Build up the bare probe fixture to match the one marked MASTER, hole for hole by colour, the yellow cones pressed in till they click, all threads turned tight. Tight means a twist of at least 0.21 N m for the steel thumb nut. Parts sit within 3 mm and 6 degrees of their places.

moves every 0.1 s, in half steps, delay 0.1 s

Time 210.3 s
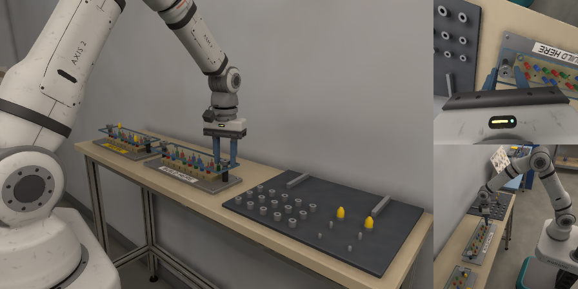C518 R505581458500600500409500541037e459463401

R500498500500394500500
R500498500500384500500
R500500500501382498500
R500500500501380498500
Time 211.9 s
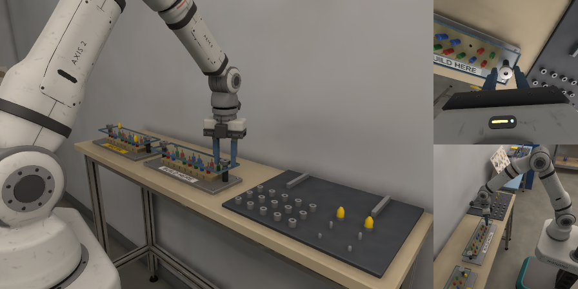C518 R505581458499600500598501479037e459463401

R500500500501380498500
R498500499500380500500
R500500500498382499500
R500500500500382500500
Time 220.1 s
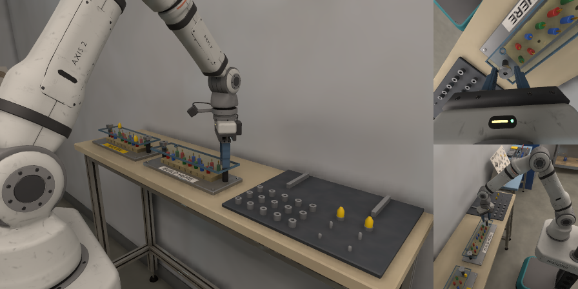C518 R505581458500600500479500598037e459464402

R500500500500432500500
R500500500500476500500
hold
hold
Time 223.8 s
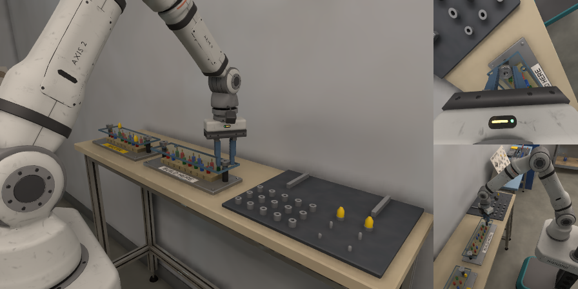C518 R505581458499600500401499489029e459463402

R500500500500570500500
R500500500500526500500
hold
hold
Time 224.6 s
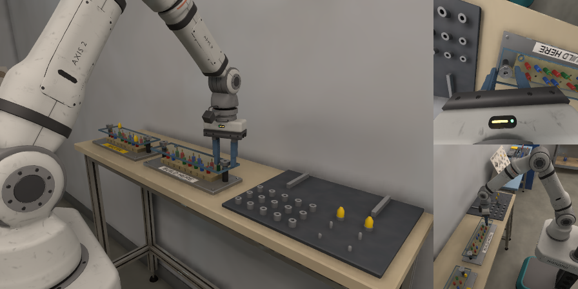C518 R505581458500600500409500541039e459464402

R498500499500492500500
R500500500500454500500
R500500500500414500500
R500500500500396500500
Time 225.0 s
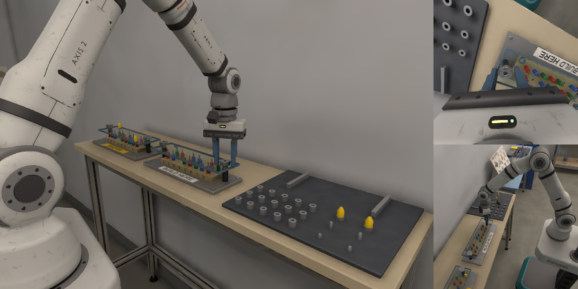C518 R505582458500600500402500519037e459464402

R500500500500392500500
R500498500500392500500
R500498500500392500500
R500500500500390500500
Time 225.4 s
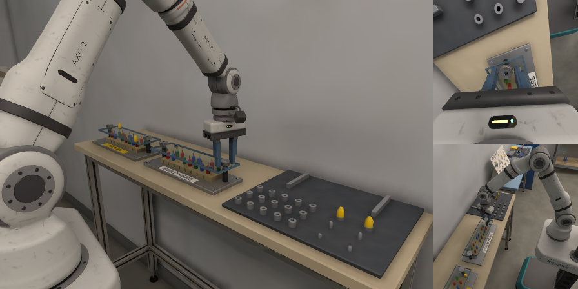C518 R505581458500600500418500443037e459464402

R500500500500390500500
R500500500500392500500
R500500500500392500500
R498500499500392500500
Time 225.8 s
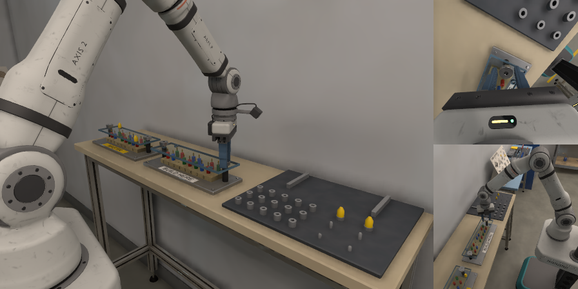C518 R505582458500600500486500401037e459464402

R500500500500392500500
R500498500500392500500
R501500498500392500500
R500500500500390500500
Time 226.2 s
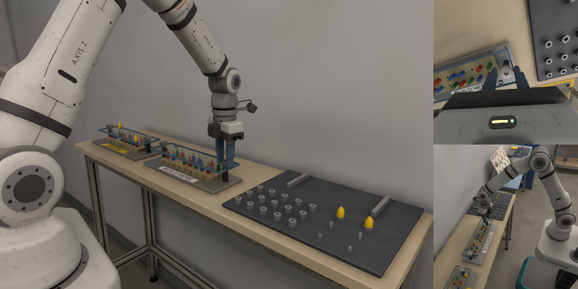C518 R505581458499600500562500422037e459464402

R500500500501390498500
R500498500501392498500
R498498499500400500500
R500500500500436500500
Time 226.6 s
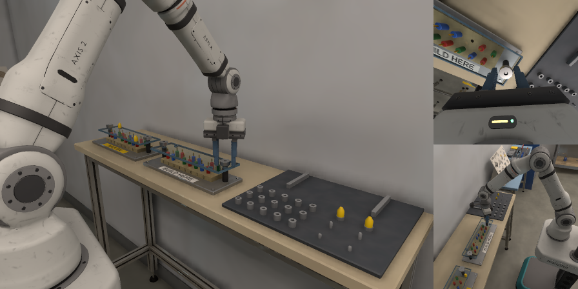C518 R505581458500600500600500491037e459463401

hold
hold
hold
R498500499500500500463
hold
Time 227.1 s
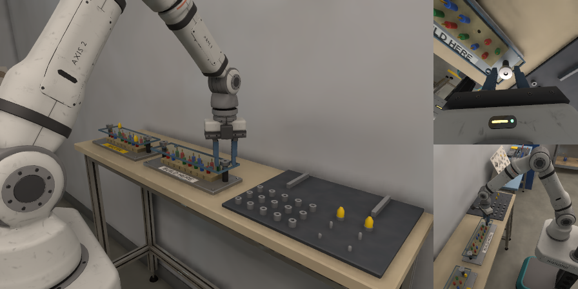C518 R505582458500600500600500510037e459463402

R500498500
hold
hold
hold
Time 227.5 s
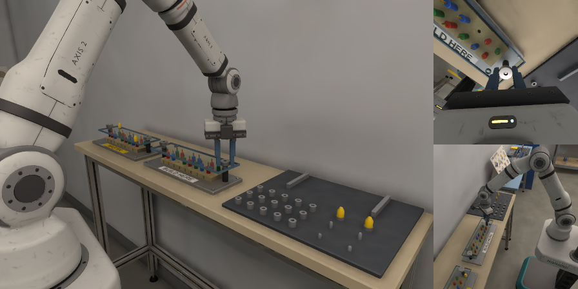C518 R505582458500600500600500510027e459463401

R500500500500524500500
R500500500500566500500
R500500500500594500500
R498500499500604500500
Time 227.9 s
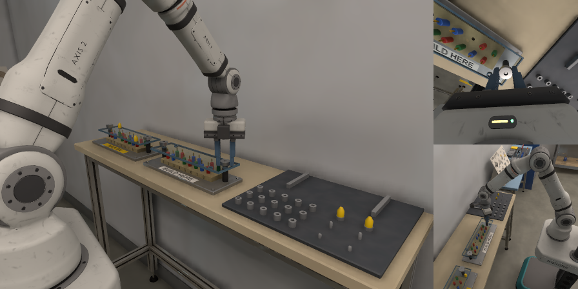C518 R505582458500600500599500487027e459463402

R498500499499606502500
R498500499499606502500
R498500499499606502500
R498500499499606502500
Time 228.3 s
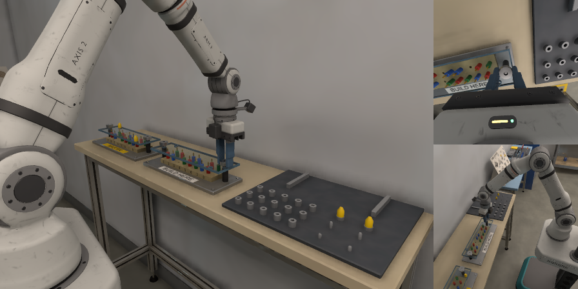C518 R505582458500600500553500415027e459464402

R498500499502606501500
R498500499502606501500
R498500501502606501500
R498500501502606501500
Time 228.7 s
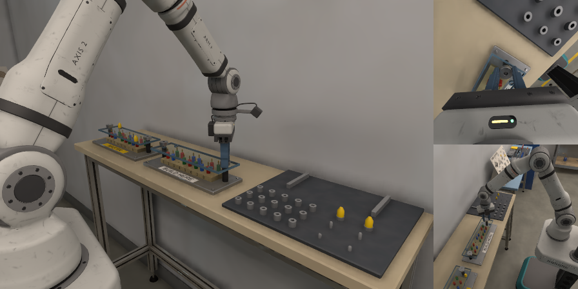C518 R505582458500600500477500403027e459464402

R498500501502596501500
R498500501502582501500
R498500501502566501500
R498500501502552501500
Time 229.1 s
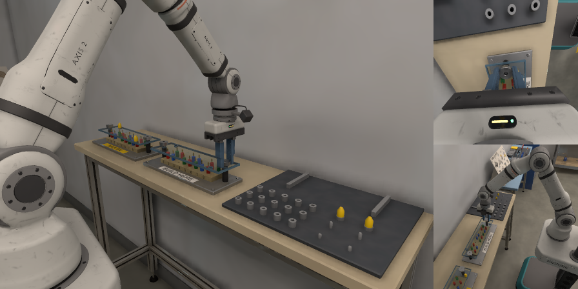C518 R505582457500600499422500437027e459464402

R499500502502536501500
hold
R500500500500506500500
R500500500500504500500
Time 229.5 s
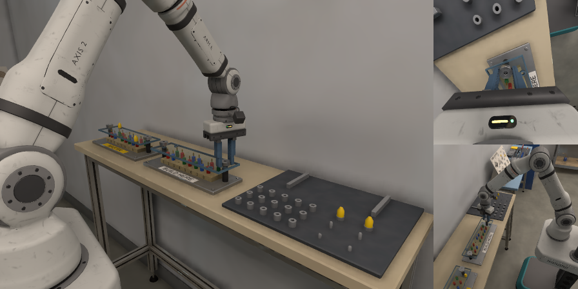C518 R505582458500600500411500454028e459464402

hold
R500500500500502500512
hold
hold
R500498500500502500500
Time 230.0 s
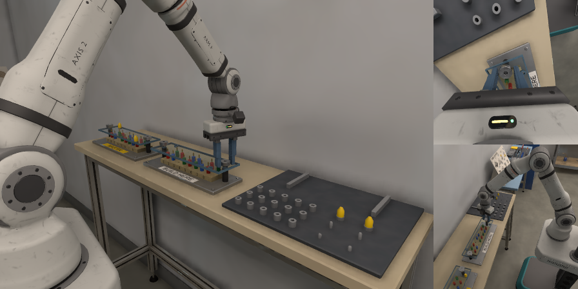C518 R505582458500600500411500454039e459464402

hold
hold
R501486498
R501460498
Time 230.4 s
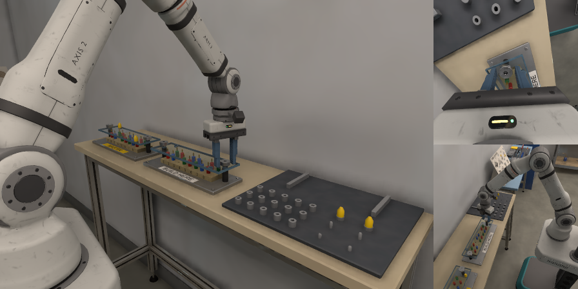C518 R505582458500600500411500455040e459464402

R509440490
R527434475
R551450457500490500500
R568476441500474500500
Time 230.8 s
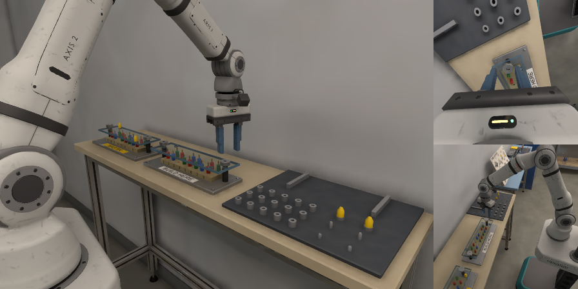C518 R509569454500600500411500454040e457460396

R579496432498454499500
R582500431498432499500
R582500431498420499500
R580500430498416499500
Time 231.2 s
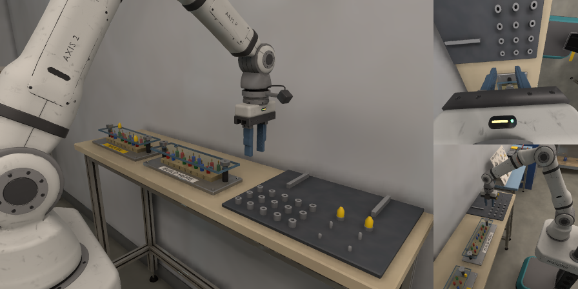C518 R526568440500600500436500423040e462460390

R580500430500416500500
R580500430500416500500
R580500430498416499500
R582498431499414498500
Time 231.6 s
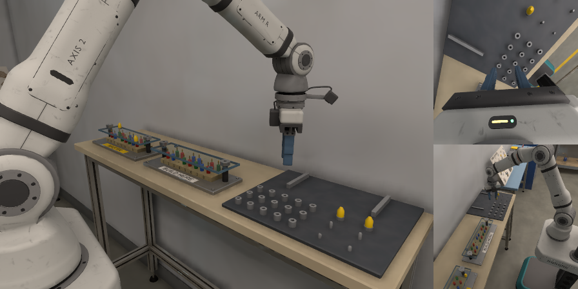C518 R543568425499600500493500400040e471463386

R582498431499414498500
R582498431499416498500
R571514440498426499500
R554542454498442499500
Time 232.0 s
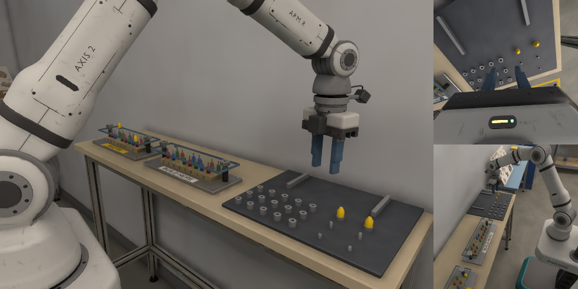C518 R561568410500600500553500415040e481467381

R534560471500462500500
R516564488
R503550497
R498528499
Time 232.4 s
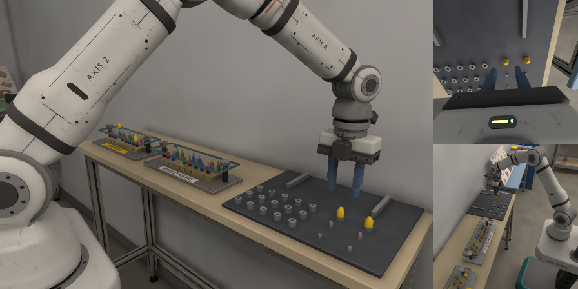C518 R567580404499600500571501430040e490474380

R500510500
R500506500
R500506500
hold
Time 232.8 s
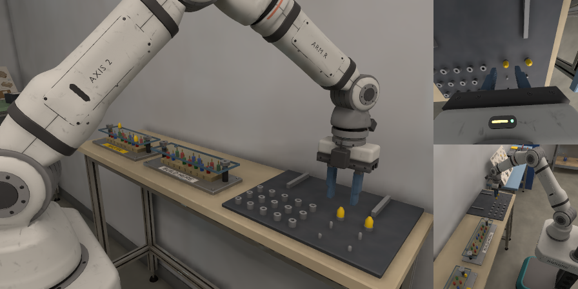C518 R567583404500600500571500429040e491475380

hold
hold
R500516500500498500482
R500532500
R500538500
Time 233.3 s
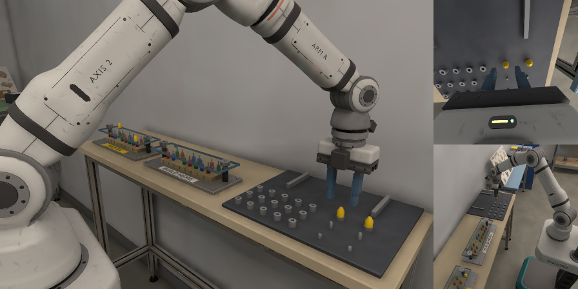C518 R567584404500600500571500430040e492476380

R500534500
R500520500
R500506500
hold
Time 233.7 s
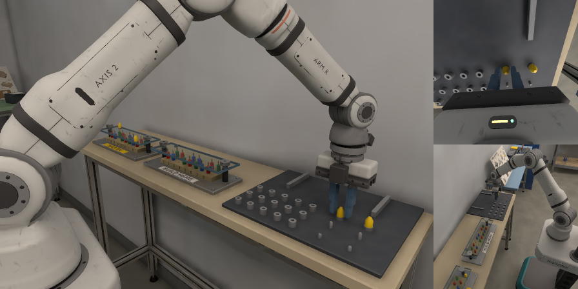C518 R567591404500600500571500430022e494479381

hold
hold
hold
R500500500498500499478
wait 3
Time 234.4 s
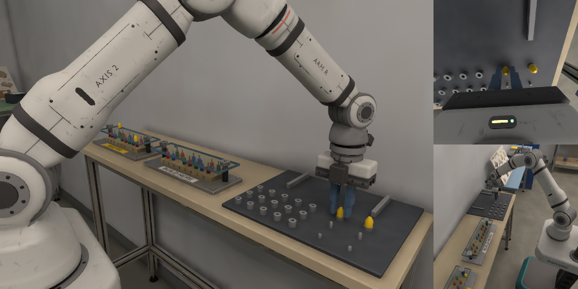C518 R567591404500600499571499430015e494479382

hold
hold
R498484499
R498456499
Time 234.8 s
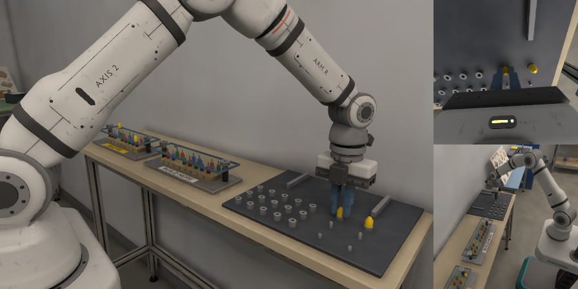C518 R567591404500600499571499430014e494479382

R495428503
R488410511
R470420529
R448450553
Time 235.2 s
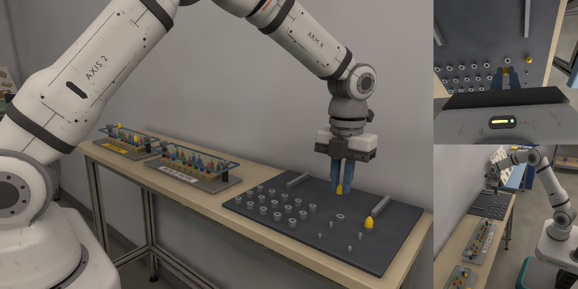C518 R566575406501600499571499430014e488473380

R430478571
R426492578502500501500
R424498577
R425500575
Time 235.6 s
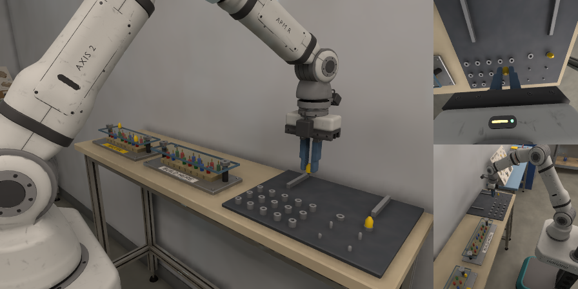C518 R551571421501600500571499430014e478467385

R424502577
R424502577
R425500575
R425500575
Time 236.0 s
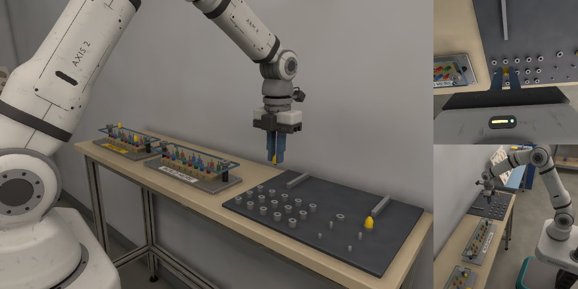C518 R534571438500600499571499430014e470464391

R424500577
R424500577
R425500575
R425500575
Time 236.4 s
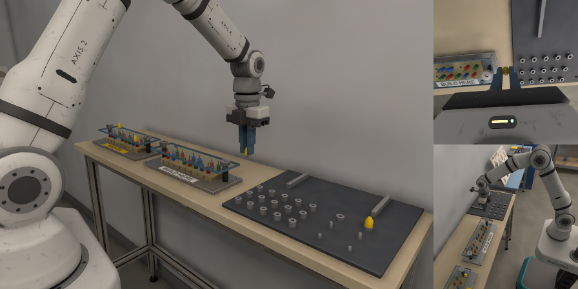C518 R518571455501600499571499430014e463463397

R424502577
R424502577
R424500577
R426498576
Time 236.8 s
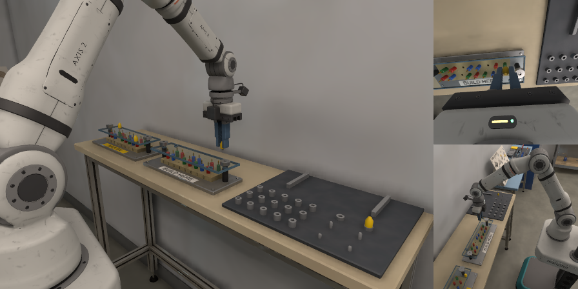C518 R501572471501600499571499430014e457464405

R425500575
R424502577
R424500577
R424500577
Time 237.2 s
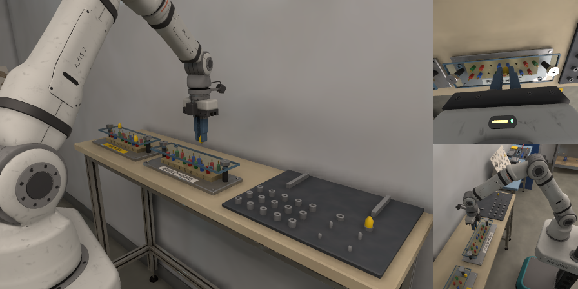C518 R485572488501600499571499430014e451467413

R426500578
R426500576500502500500
R434506565
R450518547502500501500
